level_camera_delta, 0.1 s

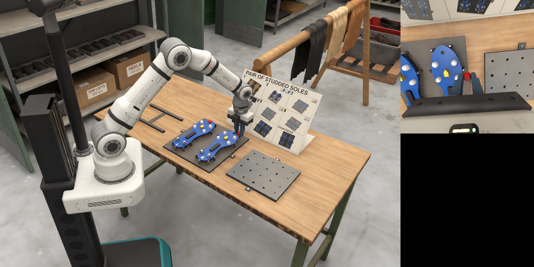R 182 936 1274, 1 100 0, 76 -1 -65, 18. Base. Camera 1022, 0 59 80, 100 0 0

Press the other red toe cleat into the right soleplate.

R489499556501500500482 B500500500
